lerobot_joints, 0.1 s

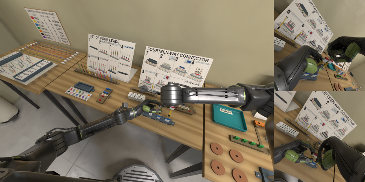R joints 82 32 -96 122 44 -96 106, 440 -96 951, 0 -1 -100, 96 -28 0, 0, tips 18 40 106, 20 51 107, 7 44 68, -10 42 61, -22 40 55. L joints 28 27 -64 89 -8 13 134, 436 -86 910, -17 -98 -3, -98 17 -1, 12, tips 15 -33 125, 24 -60 126, 7 -60 125, -10 -40 65, -22 -40 59. Torso joints 460. Base. Head 6 49. Camera 101 8 1427, 65 7 -75, 10 -99 0
{"right_j1.pos": 82.4, "right_j2.pos": 32.0, "right_j3.pos": -96.5, "right_j4.pos": 121.6, "right_j5.pos": 43.6, "right_j6.pos": -95.9, "right_j7.pos": 106.3, "right_grip.pos": 0, "right_thumb_x.pos": 17.7, "right_thumb_y.pos": 39.9, "right_thumb_z.pos": 105.5, "right_index_x.pos": 20.1, "right_index_y.pos": 51.5, "right_index_z.pos": 107.5, "right_middle_x.pos": 6.8, "right_middle_y.pos": 43.6, "right_middle_z.pos": 67.9, "right_ring_x.pos": -10.2, "right_ring_y.pos": 41.7, "right_ring_z.pos": 60.7, "right_little_x.pos": -21.6, "right_little_y.pos": 40.2, "right_little_z.pos": 54.7, "left_j1.pos": 28.5, "left_j2.pos": 27.1, "left_j3.pos": -64.5, "left_j4.pos": 88.8, "left_j5.pos": -8.5, "left_j6.pos": 12.9, "left_j7.pos": 133.7, "left_grip.pos": 13, "left_thumb_x.pos": 15.3, "left_thumb_y.pos": -33.0, "left_thumb_z.pos": 124.9, "left_index_x.pos": 24.0, "left_index_y.pos": -60.2, "left_index_z.pos": 125.6, "left_middle_x.pos": 6.5, "left_middle_y.pos": -60.4, "left_middle_z.pos": 125.2, "left_ring_x.pos": -9.7, "left_ring_y.pos": -39.5, "left_ring_z.pos": 65.1, "left_little_x.pos": -21.7, "left_little_y.pos": -39.7, "left_little_z.pos": 58.7, "t1.pos": 460.5, "forward.pos": 0.0, "left.pos": 0.0, "turn_left.pos": 0.0, "pan.pos": 6.0, "tilt.pos": 48.7}

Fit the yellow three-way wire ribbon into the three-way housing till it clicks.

{"right_j1.pos": 82.7, "right_j2.pos": 32.1, "right_j3.pos": -96.2, "right_j4.pos": 121.7, "right_j5.pos": 44.0, "right_j6.pos": -96.1, "right_j7.pos": 106.1, "right_grip.pos": 0, "right_thumb_x.pos": 18.2, "right_thumb_y.pos": 41.4, "right_thumb_z.pos": 105.1, "right_index_x.pos": 20.2, "right_index_y.pos": 50.0, "right_index_z.pos": 106.6, "right_middle_x.pos": 6.8, "right_middle_y.pos": 43.5, "right_middle_z.pos": 67.3, "right_ring_x.pos": -10.2, "right_ring_y.pos": 41.7, "right_ring_z.pos": 60.7, "right_little_x.pos": -20.7, "right_little_y.pos": 40.2, "right_little_z.pos": 54.0, "left_j1.pos": 28.7, "left_j2.pos": 28.0, "left_j3.pos": -64.4, "left_j4.pos": 88.8, "left_j5.pos": -8.1, "left_j6.pos": 13.7, "left_j7.pos": 133.9, "left_grip.pos": 13, "left_thumb_x.pos": 15.4, "left_thumb_y.pos": -33.1, "left_thumb_z.pos": 124.9, "left_index_x.pos": 24.1, "left_index_y.pos": -60.7, "left_index_z.pos": 125.5, "left_middle_x.pos": 6.5, "left_middle_y.pos": -60.3, "left_middle_z.pos": 125.3, "left_ring_x.pos": -9.7, "left_ring_y.pos": -40.6, "left_ring_z.pos": 65.7, "left_little_x.pos": -20.7, "left_little_y.pos": -38.7, "left_little_z.pos": 59.7, "t1.pos": 460.5, "forward.pos": 0.0, "left.pos": -0.1, "turn_left.pos": 0.0, "pan.pos": 6.0, "tilt.pos": 48.7}
